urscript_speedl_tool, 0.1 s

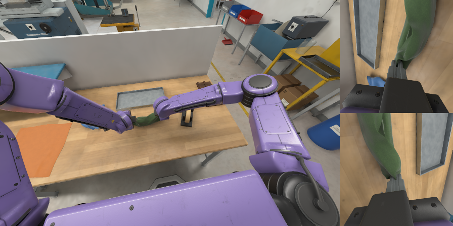R -47 570 393, -11 89 45, -22 -46 86, 4. L -231 566 350, -14 81 57, 19 58 -79, 4. Base. Head -10 55. Camera 625, 0 82 57, 100 0 0

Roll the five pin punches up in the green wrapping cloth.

speedl(in_tool([0.000, -0.029, -0.014, -0.31, 0.00, 0.03]), a=5) # right
rq_move(255) # right
speedl(in_tool([-0.003, 0.035, -0.021, 0.20, 0.02, -0.01]), a=5) # left
rq_move(255) # left
set_base([0.000, 0.000, 0.00])
set_head([0.00, 0.00])
